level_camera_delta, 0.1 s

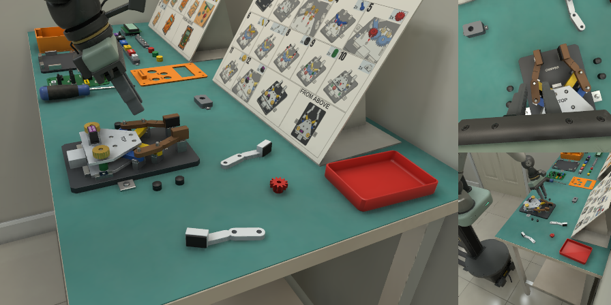R -154 286 626, 39 91 11, 28 0 -96, 24. Camera 363, 1 52 85, 100 -3 0

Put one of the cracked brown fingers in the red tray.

R500503500500500500500
